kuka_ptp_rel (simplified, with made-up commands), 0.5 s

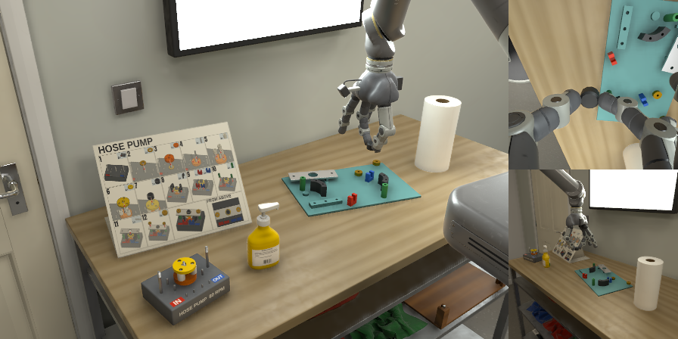R joints -40 37 -52 113 22 57 -40, 555 -16 1049, 0 -1 -100, 99 -13 0, 19, tips 0 -27 175, 30 95 177, 0 15 177, -30 97 176. Torso joints 875. Base. Camera -308 716 1535, 80 -38 -46, -44 -90 -1

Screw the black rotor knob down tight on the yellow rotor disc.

PTP_REL {A1 -15.29, A2 0.00, A3 -1.65, A4 1.26, A5 0.96, A6 0.29, A7 13.12}
GRIP(3.8)
